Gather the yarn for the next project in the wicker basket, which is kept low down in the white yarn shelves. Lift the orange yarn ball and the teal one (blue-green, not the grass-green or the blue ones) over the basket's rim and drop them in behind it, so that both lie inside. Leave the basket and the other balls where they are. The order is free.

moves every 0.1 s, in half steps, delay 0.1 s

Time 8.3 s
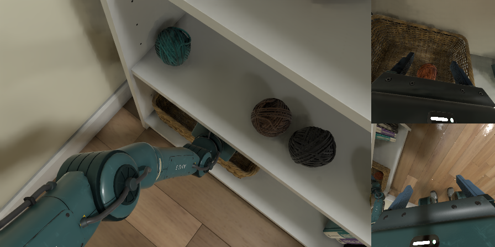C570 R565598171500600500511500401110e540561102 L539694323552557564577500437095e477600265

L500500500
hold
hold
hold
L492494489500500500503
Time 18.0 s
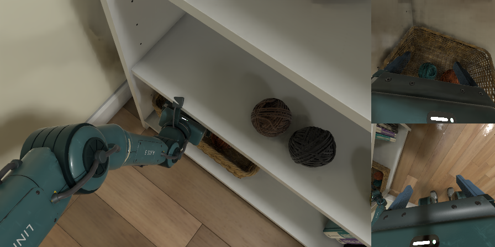C570 R565598171500600500511500401110e540561102 L515689333542550576587500451109e466594273

L439474424492500503500
L437468422489500506500
L442460427483500509500
L450458438481500510500
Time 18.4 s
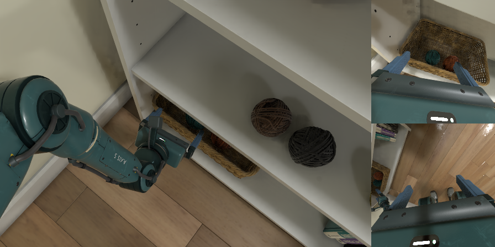C570 R565598171500600500511500401110e540561102 L502683317540556572587500451110e456581282

L458460447483500507500
L471470463487500506500
L484482479493500505500
L494492489496500501500
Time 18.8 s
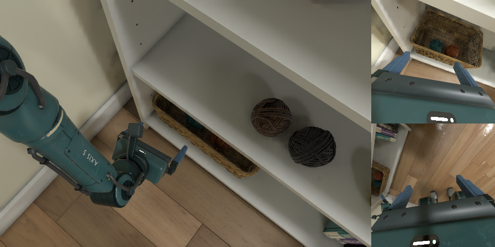C570 R565598171500600500511500401110e540560102 L492674305536567565587500451110e449569287

L497498496498500500500
hold
hold
hold
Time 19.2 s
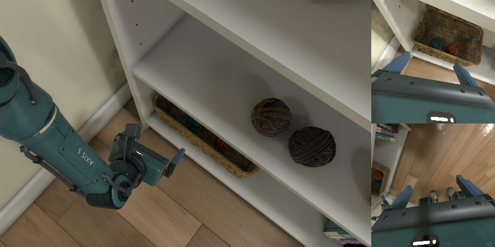C570 R565598171500600500511500401110e540560102 L491673304535568564587500451110e448567287

hold
hold
hold
hold
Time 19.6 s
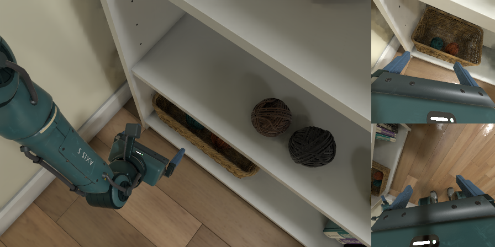C570 R565598171500600500511500401110e540560102 L491673304535568564587500451110e449567287

hold
hold
hold
hold
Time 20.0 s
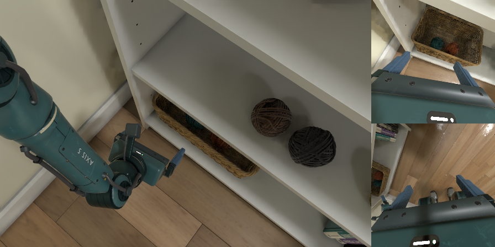C570 R565598171500600500511500401110e540560102 L491673304535568564587500451110e449567287

done
